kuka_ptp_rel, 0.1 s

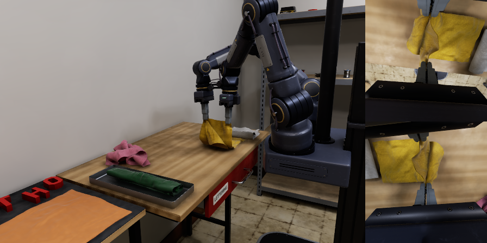R joints -22 52 23 78 -29 71 -127, 449 78 941, -11 6 -99, -2 100 6, 2. L joints -37 24 -6 119 -23 52 48, 340 74 933, 1 6 -100, 2 -100 -6, 2. Torso joints 488. Base. Camera -107 1166 1219, 52 -82 -24, -85 -52 -3

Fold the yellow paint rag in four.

R: PTP_REL {A1 2.10, A2 -1.43, A3 0.23, A4 2.29, A5 0.12, A6 -1.64, A7 -1.23}
R: GRIP(3.1)
L: PTP_REL {A1 -1.38, A2 2.19, A3 0.32, A4 -1.59, A5 0.06, A6 0.79, A7 1.75}
L: GRIP(2.9)
